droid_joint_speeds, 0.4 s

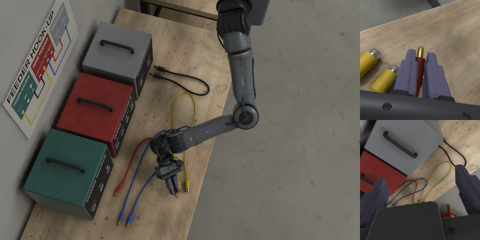R joints 149 -1 -122 85 -50 61 -120, 454 59 552, 2 13 -99, -81 -57 -9, 94. L joints -27 47 17 87 -19 -87 -34, 219 743 64, -32 72 -61, 79 56 25, 14. Torso joints 558. Base. Camera 203 1256 1913, 1 -41 -91, -100 -6 2

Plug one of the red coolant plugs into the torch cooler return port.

[0.00, 0.00, 0.00, 0.00, 0.00, 0.00, 0.00, 0.00, -0.03, 0.01, 0.04, -0.04, -0.01, 0.06, -0.01, 1.00, 0.000, 0.000, 0.000, 0.000]
